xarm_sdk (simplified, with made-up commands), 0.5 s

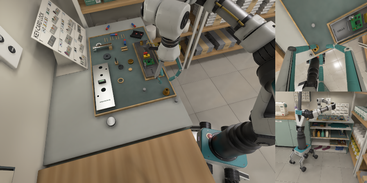R 483 -97 951, 0 -1 -100, -48 -88 1, 40, tips 0 -27 199, 23 14 200, -23 13 200. Base. Camera 476 307 1466, 19 -50 -84, -97 -24 -7
arm.set_servo_cartesian([483.0, -97.0, 951.3, 179.6, -0.1, -28.9])
arm.set_gripper_position(196)
arm.move_thumb(0.0, -26.6, 199.3)
arm.move_index(23.0, 13.5, 199.8)
arm.move_middle(-22.8, 13.3, 199.7)
base.move(0.0, 0.0, 0.0)

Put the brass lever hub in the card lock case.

arm.set_servo_cartesian([462.1, -67.8, 920.7, 180.0, 0.2, -22.4])
arm.move_thumb(0.0, -26.7, 199.2)
arm.move_index(23.1, 13.6, 199.7)
arm.move_middle(-23.2, 13.1, 199.6)
